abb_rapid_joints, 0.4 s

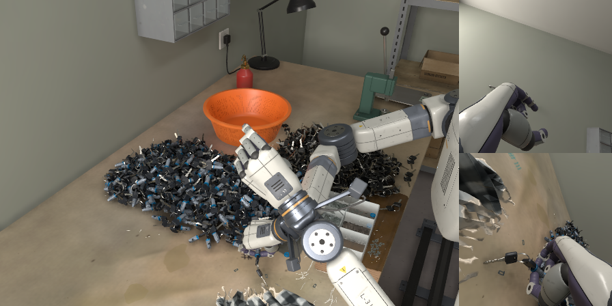R joints 71 -10 -90 72 30 -97 67, 550 122 31, 4 -38 -92, 99 11 0, 1, tips 18 35 106, 18 57 108, 7 45 63, -10 43 56, -22 42 51. L joints 23 59 -2 119 28 -1 95, 545 268 476, 54 -84 10, -50 -41 -77, 22, tips 15 -21 124, 15 -72 125, 6 -44 74, -10 -40 66, -22 -39 59. Torso joints 598. Base. Camera 415 992 908, 20 -82 -54, -97 -24 1
T_ROB_R: MoveAbsJ [70.7,-10.4,-90.4,72.2,29.5,-97.1,67.3], vmax, fine, tool0;
T_ROB_R: g_MoveTo 1.1;
T_ROB_R: Set_thumb [17.6,34.7,106.5];
T_ROB_R: Set_index [18.5,56.8,107.9];
T_ROB_R: Set_middle [6.7,44.8,62.7];
T_ROB_R: Set_ring [-10.3,43.3,55.8];
T_ROB_R: Set_little [-21.9,41.8,50.8];
T_ROB_L: MoveAbsJ [23.3,59.1,-1.8,119.0,27.8,-1.0,94.6], vmax, fine, tool0;
T_ROB_L: g_MoveTo 21.7;
T_ROB_L: Set_thumb [15.1,-21.3,124.4];
T_ROB_L: Set_index [15.1,-72.3,125.4];
T_ROB_L: Set_middle [6.4,-43.7,74.0];
T_ROB_L: Set_ring [-10.0,-40.1,66.0];
T_ROB_L: Set_little [-21.6,-39.4,59.1];
Set_torso [597.7];
Set_base [0.0,0.0,0.0];

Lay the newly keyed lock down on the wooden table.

T_ROB_R: MoveAbsJ [68.2,-6.6,-90.0,74.8,29.9,-96.4,77.3], vmax, fine, tool0;
T_ROB_R: g_MoveTo 0.0;
T_ROB_R: Set_thumb [18.6,41.8,103.0];
T_ROB_R: Set_index [19.8,49.2,103.9];
T_ROB_R: Set_middle [6.7,44.3,63.1];
T_ROB_R: Set_ring [-10.6,43.3,55.4];
T_ROB_R: Set_little [-21.2,41.0,51.5];
T_ROB_L: g_MoveTo 21.2;
T_ROB_L: Set_thumb [14.9,-21.3,124.0];
T_ROB_L: Set_index [15.1,-73.1,125.3];
T_ROB_L: Set_middle [6.4,-43.9,74.3];
T_ROB_L: Set_ring [-10.0,-40.2,65.8];
T_ROB_L: Set_little [-21.3,-39.1,59.2];
